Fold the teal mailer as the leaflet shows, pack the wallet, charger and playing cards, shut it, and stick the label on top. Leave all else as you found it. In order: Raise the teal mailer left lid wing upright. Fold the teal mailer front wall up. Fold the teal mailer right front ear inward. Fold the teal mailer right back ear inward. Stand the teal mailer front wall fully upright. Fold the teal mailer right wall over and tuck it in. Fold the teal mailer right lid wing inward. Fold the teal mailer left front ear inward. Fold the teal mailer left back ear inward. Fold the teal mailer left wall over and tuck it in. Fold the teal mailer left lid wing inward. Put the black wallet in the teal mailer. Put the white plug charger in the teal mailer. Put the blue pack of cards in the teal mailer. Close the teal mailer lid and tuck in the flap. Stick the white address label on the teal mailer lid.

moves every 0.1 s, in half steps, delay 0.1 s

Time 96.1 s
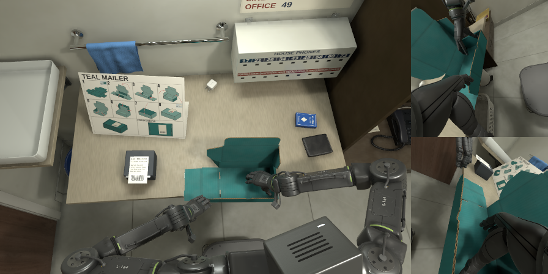C568 R548804317506600496415507553081t513489603i518589604m504589605r489590602l477587586e632724305 L482793284484598487425480437081t513531589i517390590m504389591r489389588l474395570e415713239

R510554498 L495572488
R508540496 L503548500500504500500
R508528496 L500526521500504500500
L498516543500508500500
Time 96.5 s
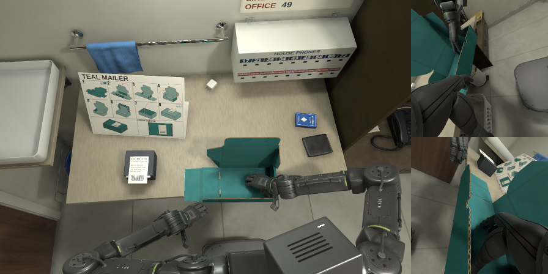C568 R548810317505600497415506553081t513489603i518589604m504589604r489590602l477587586e632728303 L481802284484598487423479440081t513531589i517390590m504389591r489389588l474395570e417718240

Rm500500502 L496512564500510500500
L495508574500512500500
L501502577500514500500
Rm500499503 L509500576500516500500
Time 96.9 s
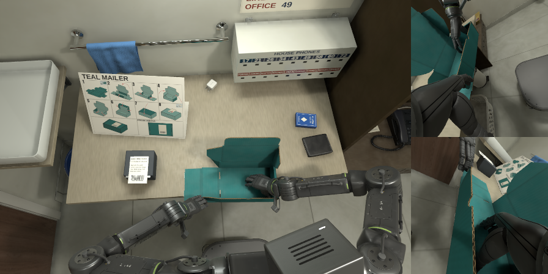C568 R549810317504600498415504553081t513489603i518589604m503590604r489590602l477587586e633729302 L481804295483598488419479445081t513531589i517390590m504389591r490390588l474395570e419722244

Rm500499503 L519498574500518500500
Rm500499503 L528498573502518501500
L536500569502524501500
L543500564503530500500r500499500
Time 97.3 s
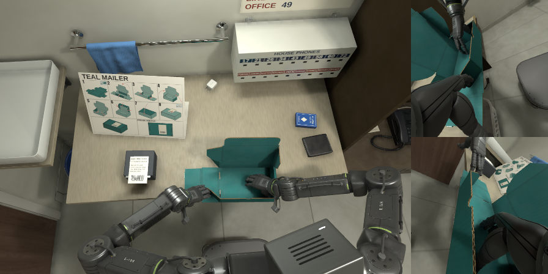C568 R549810317503600499415503553081t513489603i518589604m503590605r489590602l477587586e633729302 L485804306481598490414479454081t513531589i517390590m504390591r489389588l474395570e422728252

L549498557501538498500
Rm500499502 L554498548501544498500
L556498536500548500500m499499499
L556498526500550500500
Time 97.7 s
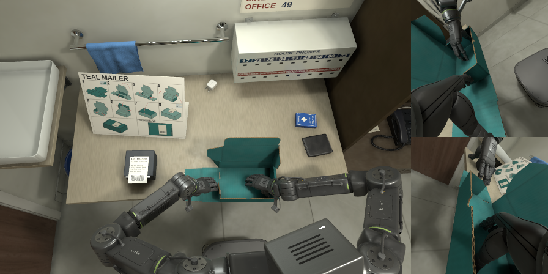C568 R549810317503600499415503553081t513489603i518589604m504590605r489590602l477587586e633729302 L492804313480598495405479475081t513531589i517390590m503389591r490389588l474395570e428734261

L554500517500550500500e537516555
L553500508500550500500i501499499
Rm499499503 L551500496500550500500
L547500487500548500500i501499498
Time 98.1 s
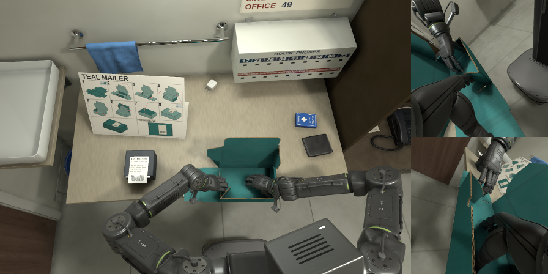C568 R549810317503600499415503553081t513489603i518589604m504590605r489590602l477587586e633729302 L499804315479598499402479498081t513531589i517391591m503389590r490389588l474395570e434736269

L533500486500536500500
L518500491500518500500
Rm499499501 L493500502500494500500
L475498511500474500500i501499499
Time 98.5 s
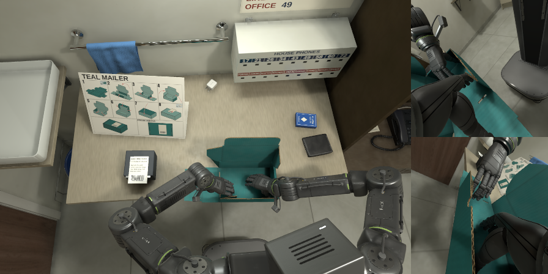C568 R549810317503600499415503553081t513489603i518589604m504590606r489590602l477587586e633729302 L503804314479598502403479510081t513531589i518390589m503389590r490389588l474395570e436737272

L460490513500460500500i501499500
L454480508500454500500i501499500
L454468505500456500500
L458458504500466500500
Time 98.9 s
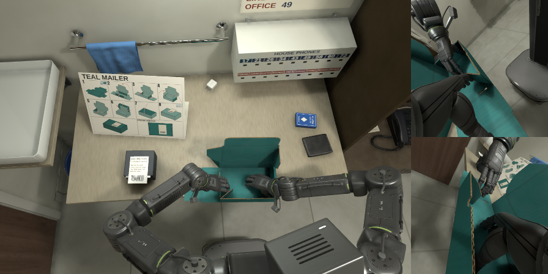C568 R549810317503600499415503553081t513489603i518589604m503590605r489590602l477587586e633729302 L496801315479598497403479487081t513531589i518389589m503389590r490389588l474395570e432735267

L464446509
L471442512500492500500i500501501
L483454511500500500500
L491472508
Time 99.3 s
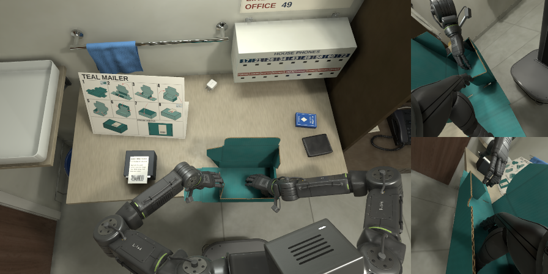C568 R549810317503600499415503553081t513489603i518589604m503590605r489590602l477587586e633729302 L492794316479598496404479482081t513531589i518390590m503389590r490389588l474395570e428730265

hold
L499496502
hold
hold
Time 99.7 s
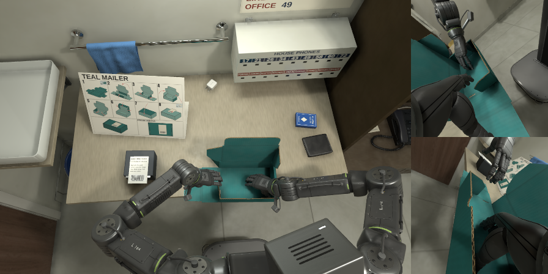C568 R549810317503600499415503553081t513489603i518589604m503590605r489590602l477587586e633729302 L492792317479598496404479482081t513531589i518390590m503389590r490389588l474395570e427729265

hold
Rm500499501 L469498521500502500500
L437496541
L409494559500504500500
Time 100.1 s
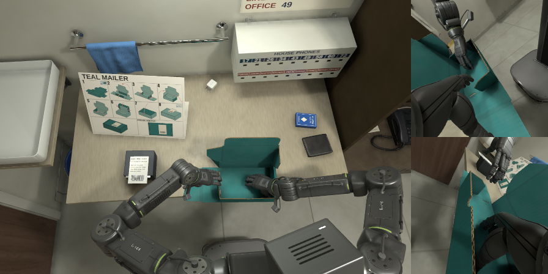C568 R549810317503600499415503553081t513489603i518589604m504590605r489590602l477587586e633729302 L487792320479598496404479483081t513531589i518390590m503389590r490389588l474395570e427729265

L401492568500506500500
Rm499498502 L415492583500510500500
L436492595500514500500
L461492606500520500500
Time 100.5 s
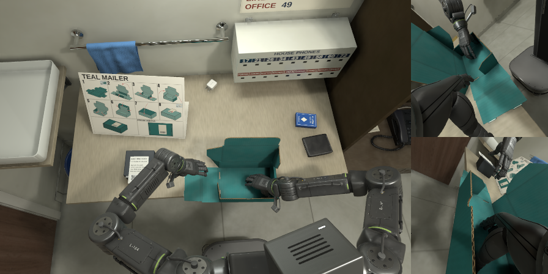C568 R549810317503600499415503553081t513489603i518589604m503590605r489590602l477587586e633729302 L475791331480598497403479487081t513531589i518390590m503389590r490389588l474395570e428727268

L484494609502524501500
L523498600502528501500e569500595
L559500591502532501500e580492601
L587504580502534501500e589482606
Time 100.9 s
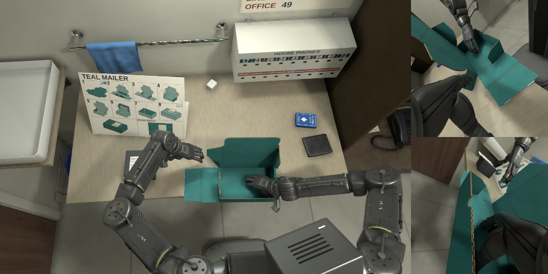C568 R549810317503600499415503553081t513489603i518589604m503590605r489590602l477587586e633729302 L475791346480598499402480501081t513531589i518390590m503389590r490389588l474395570e437728282

L598506577502536501500e600478602
L596514570502532501500e608480593
Rm499498503 L586526562502528501500
L566554542502520501500
